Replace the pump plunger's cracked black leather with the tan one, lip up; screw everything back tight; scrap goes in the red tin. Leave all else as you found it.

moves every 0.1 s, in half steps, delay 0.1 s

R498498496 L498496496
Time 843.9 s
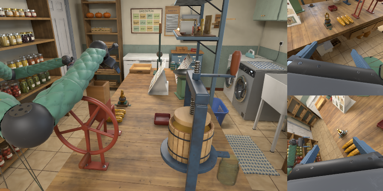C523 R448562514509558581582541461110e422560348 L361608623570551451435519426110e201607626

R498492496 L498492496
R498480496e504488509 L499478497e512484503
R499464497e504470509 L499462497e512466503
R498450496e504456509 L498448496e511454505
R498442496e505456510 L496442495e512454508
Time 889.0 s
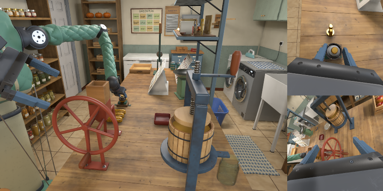C523 R438540362572559537513541410110e285537292 L454641584524576561593500463050e405519642

hold
L497496498500500500460
L498496499500500500460
L498498499500500500460
L497498501500500500465
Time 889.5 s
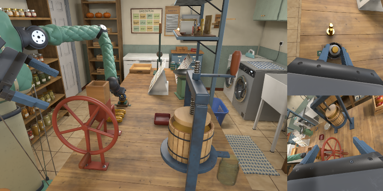C523 R438540362572559537513541410110e285537292 L454641584524576561593500463032e405519642

hold
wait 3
L497474501
L500450500
L514434500
L536438499
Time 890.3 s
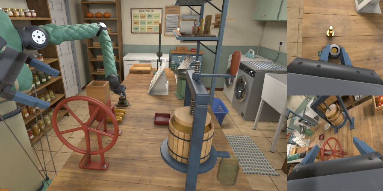C523 R438540362572559537513541410110e285537292 L454634584522576561593502464031e404513642

L573458497
L595484497499500497500
L602500496
L598508496
L570538498
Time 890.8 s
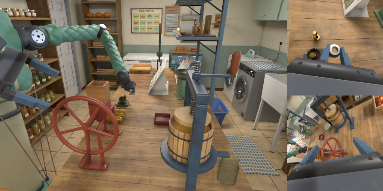C523 R438540362572559537513541410110e286537292 L476630583523576561593500464031e406518642

L539572499
L513592499
L499596497
L495574497
L497544498
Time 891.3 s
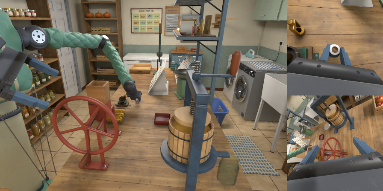C523 R438540362572559537513541410110e285537292 L484651583523576561593500464031e409539638

L497516501
hold
hold
hold
L494504498499500502519
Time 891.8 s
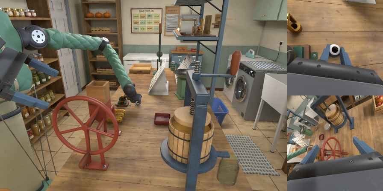C523 R438540362572559537513541410110e285537292 L485654583525575561593499463031e409544637

hold
hold
hold
L497488501499500502524
L496450500
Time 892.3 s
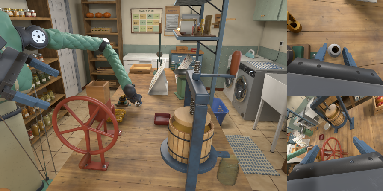C523 R438540362572559537513541410110e285537292 L484655583524575561593500463071e409544637

L494410498
L484392499
L468402501
L437434502
L410468504
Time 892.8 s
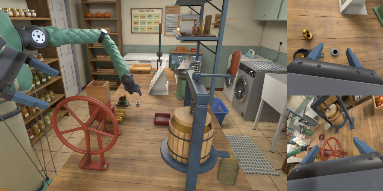C523 R438540362572559537513541410110e285537292 L477633583524576561593500463074e407523641

L392488505
L395502504
L415532503
L441562500
L471566501
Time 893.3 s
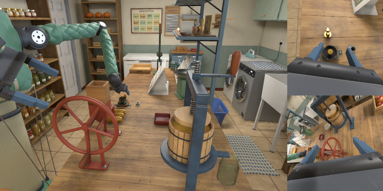C523 R438540362572559537513541410110e285537292 L455638584524576561593500463074e405517642

L490548501
L496524500
L496506500
hold
L496494500500500500460
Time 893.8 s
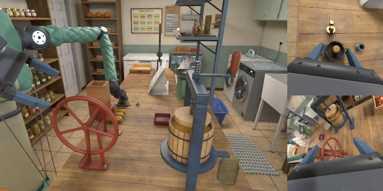C523 R438540362572559537513541410110e285537292 L454645584524576561593500463074e406523642

L498496499500500500460
L498498499498500499460
L498498499498500499460
L497496501500500500460
L497496501500500500490
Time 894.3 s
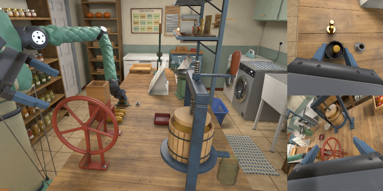C523 R438540362572559537513541410110e285537292 L454645584524576561593500463055e406522641

L497496501501500498490
L497496501501500498490
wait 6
L497498501
L499500502
hold
hold
hold
L499472502
